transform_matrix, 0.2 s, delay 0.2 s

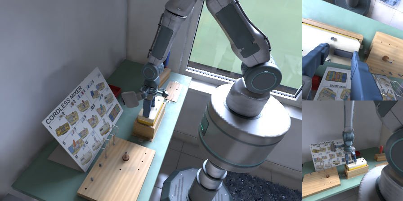R 446 31 923, 0 6 -100, 13 99 6, 62. Base. Camera 351 767 1661, 8 -75 -66, -97 -20 10
matrix: -0.991 0.135 0.002 0.446 0.135 0.989 0.065 0.031 0.007 0.065 -0.998 0.923; gripper: 0.062
base: 0.000 0.000 0.000

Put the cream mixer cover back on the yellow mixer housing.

matrix: -0.991 0.134 0.002 0.446 0.134 0.989 0.063 0.033 0.007 0.063 -0.998 0.922
